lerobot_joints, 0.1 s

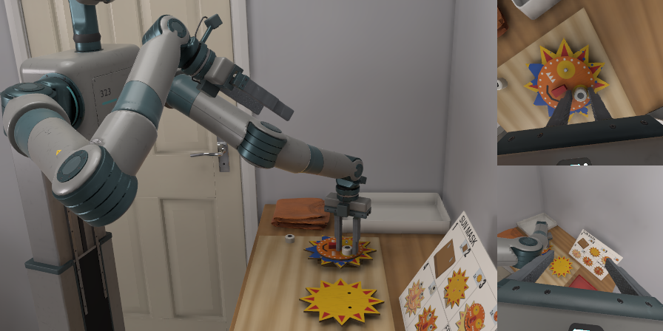R joints 81 37 -48 135 -109 88 39, 551 -61 589, 57 53 -63, 74 -67 11, 128. L joints 70 -22 104 82 -73 -67 -163, 606 379 56, 0 0 -100, 99 -12 0, 40. Torso joints 891. Base. Camera 968 -1095 861, -39 86 -33, 92 40 -5
{"right_j1.pos": 80.9, "right_j2.pos": 37.3, "right_j3.pos": -47.6, "right_j4.pos": 135.5, "right_j5.pos": -109.4, "right_j6.pos": 88.4, "right_j7.pos": 39.2, "right_grip.pos": 100, "left_j1.pos": 69.8, "left_j2.pos": -21.8, "left_j3.pos": 104.1, "left_j4.pos": 82.5, "left_j5.pos": -72.8, "left_j6.pos": -66.8, "left_j7.pos": -163.3, "left_grip.pos": 31, "t1.pos": 891.3, "forward.pos": 0.0, "left.pos": 0.0, "turn_left.pos": 0.0}

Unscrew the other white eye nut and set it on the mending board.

{"right_j1.pos": 80.9, "right_j2.pos": 37.3, "right_j3.pos": -47.6, "right_j4.pos": 135.4, "right_j5.pos": -109.4, "right_j6.pos": 88.4, "right_j7.pos": 39.2, "right_grip.pos": 100, "left_j1.pos": 69.8, "left_j2.pos": -21.8, "left_j3.pos": 104.0, "left_j4.pos": 82.4, "left_j5.pos": -72.9, "left_j6.pos": -66.8, "left_j7.pos": -163.6, "left_grip.pos": 16, "t1.pos": 891.3, "forward.pos": -0.1, "left.pos": 0.1, "turn_left.pos": 0.0}
